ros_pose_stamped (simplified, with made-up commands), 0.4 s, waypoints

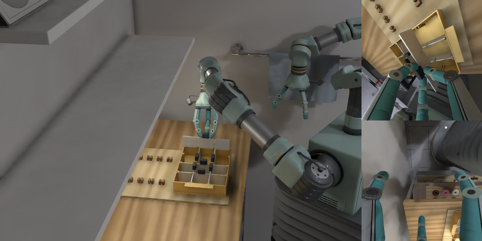R 370 -260 1021, 0 0 -100, 0 100 0, 142, tips 0 -82 147, 71 41 147, -71 41 147. L 525 111 1011, -28 42 -86, 47 -72 -50, 19, tips 0 13 147, 19 -6 151, -18 -7 152. Base. Camera -451 1290 1911, 60 -64 -48, -74 -67 -3
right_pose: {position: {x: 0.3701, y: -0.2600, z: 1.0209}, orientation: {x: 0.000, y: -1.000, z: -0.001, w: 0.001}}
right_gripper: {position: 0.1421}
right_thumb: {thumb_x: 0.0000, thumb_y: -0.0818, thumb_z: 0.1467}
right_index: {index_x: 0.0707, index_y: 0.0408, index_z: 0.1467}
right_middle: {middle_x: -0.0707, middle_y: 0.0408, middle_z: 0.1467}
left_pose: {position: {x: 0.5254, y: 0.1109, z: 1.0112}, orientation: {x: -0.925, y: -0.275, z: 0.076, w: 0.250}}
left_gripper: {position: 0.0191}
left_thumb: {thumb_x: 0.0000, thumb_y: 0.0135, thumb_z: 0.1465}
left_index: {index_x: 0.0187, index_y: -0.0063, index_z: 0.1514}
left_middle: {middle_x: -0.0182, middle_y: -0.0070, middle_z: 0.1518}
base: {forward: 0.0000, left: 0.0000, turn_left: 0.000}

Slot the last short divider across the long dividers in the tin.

right_pose: {position: {x: 0.3702, y: -0.2600, z: 1.0208}, orientation: {x: 0.000, y: -1.000, z: -0.001, w: 0.001}}
left_pose: {position: {x: 0.5228, y: 0.1149, z: 0.9874}, orientation: {x: -0.926, y: -0.284, z: 0.078, w: 0.236}}
left_gripper: {position: 0.0042}
left_thumb: {thumb_x: 0.0000, thumb_y: 0.0133, thumb_z: 0.1464}
left_index: {index_x: 0.0033, index_y: -0.0037, index_z: 0.1460}
left_middle: {middle_x: -0.0031, middle_y: -0.0047, middle_z: 0.1469}
